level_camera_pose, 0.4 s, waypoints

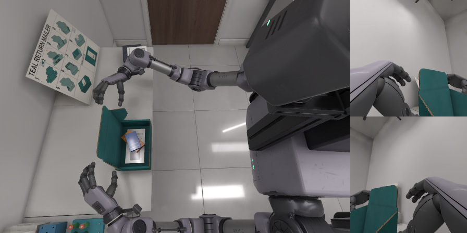R -253 657 353, -10 43 -90, -67 -70 -26, 74, tips 15 2 124, 24 91 126, 5 91 125, -15 91 122, -37 88 109. L -238 658 74, -19 43 88, 69 70 -19, 74, tips 15 -2 125, 25 -91 126, 5 -92 125, -15 -92 121, -37 -91 108. Base. Camera 1667, 3 91 40, 100 -3 0
R437664338490543410433430474074t500500500i500500500m500500500r500500500l500500500 L440664269481543588569570481074t500500500i500500500m500500500r500500500l500500500 B500500500

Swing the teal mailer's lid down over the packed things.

R441664330485541410441424475073i500500499l499502499 L444664276476541588561577481074m500499500
